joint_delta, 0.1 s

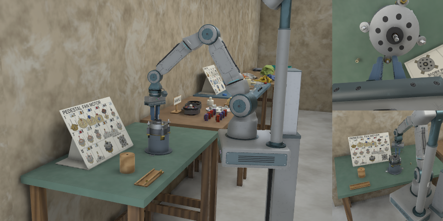R joints 27 25 14 111 -8 46 -143, 508 -124 989, 0 0 -100, 71 70 0, 20. Torso joints 549. Base. Camera 305 1854 1450, 7 -98 -21, -100 -7 1

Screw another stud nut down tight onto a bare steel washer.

R498500499500501500504489 B500500500
